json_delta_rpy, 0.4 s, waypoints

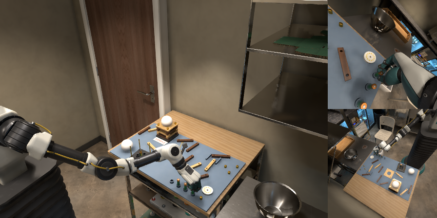R 447 -676 60, 1 0 -100, 0 -100 0, 7, tips 15 34 125, 25 54 126, 7 57 126, -10 41 66, -22 39 60. Base. Camera -338 -1043 983, 73 48 -48, 52 -85 -5

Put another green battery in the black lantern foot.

{"arm": {"position": {"x": 1.9, "y": 3.0, "z": 33.8}, "grip": 0.00, "thumb": {"thumb_x": 1.0, "thumb_y": 9.0, "thumb_z": -3.0}, "index": {"index_x": -1.1, "index_y": -3.3, "index_z": -1.8}, "middle": {"middle_x": 0.0, "middle_y": -3.0, "middle_z": -2.0}, "ring": {"ring_x": 0.0, "ring_y": 0.0, "ring_z": -4.1}, "little": {"little_x": 1.6, "little_y": 0.0, "little_z": -4.1}}, "base": {"forward": 0.1, "left": 0.2, "turn_left": 0.0}}
